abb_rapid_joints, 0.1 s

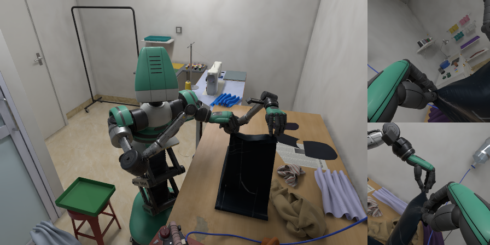R joints 90 9 -54 105 43 -65 37, 488 188 1181, 38 45 -80, 52 62 59, 0, tips 15 41 124, 23 50 124, 6 48 125, -10 43 56, -22 42 51. L joints 59 43 4 94 82 -75 -21, 597 307 1182, 51 -40 -76, -60 46 -65, 0, tips 15 -37 125, 22 -51 126, 3 -51 125, -13 -47 122, -27 -49 109. Torso joints 207. Base. Camera 1103 -454 1731, -74 45 -51, 52 85 -1
T_ROB_R: MoveAbsJ [89.9,9.3,-54.5,104.8,43.5,-65.2,37.1], vmax, fine, tool0;
T_ROB_R: g_MoveTo 0.0;
T_ROB_R: Set_thumb [15.2,41.1,123.6];
T_ROB_R: Set_index [23.3,49.6,124.1];
T_ROB_R: Set_middle [6.0,48.3,124.5];
T_ROB_R: Set_ring [-10.0,43.0,55.9];
T_ROB_R: Set_little [-21.8,41.8,50.7];
T_ROB_L: MoveAbsJ [59.0,43.1,4.5,93.9,81.8,-75.1,-21.4], vmax, fine, tool0;
T_ROB_L: g_MoveTo 0.0;
T_ROB_L: Set_thumb [15.5,-37.4,125.1];
T_ROB_L: Set_index [22.1,-50.7,125.8];
T_ROB_L: Set_middle [3.4,-50.9,125.1];
T_ROB_L: Set_ring [-13.0,-47.0,121.9];
T_ROB_L: Set_little [-27.3,-48.7,109.4];
Set_torso [206.9];
Set_base [0.0,0.0,0.0];

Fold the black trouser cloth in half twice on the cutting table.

T_ROB_R: MoveAbsJ [89.2,11.7,-53.5,106.2,44.0,-65.7,36.7], vmax, fine, tool0;
T_ROB_R: Set_thumb [19.2,73.0,106.4];
T_ROB_R: Set_index [19.7,36.9,117.8];
T_ROB_R: Set_middle [4.3,33.2,115.0];
T_ROB_R: Set_ring [-10.2,42.6,55.9];
T_ROB_R: Set_little [-21.4,41.6,50.9];
T_ROB_L: MoveAbsJ [60.8,41.1,1.9,93.3,80.6,-74.0,-20.8], vmax, fine, tool0;
T_ROB_L: Set_thumb [19.7,-75.2,105.2];
T_ROB_L: Set_index [18.0,-27.7,114.6];
T_ROB_L: Set_middle [4.7,-40.8,119.6];
T_ROB_L: Set_ring [-13.0,-47.5,121.9];
T_ROB_L: Set_little [-27.6,-48.8,109.4];
Set_base [-3.4,5.6,1.0];
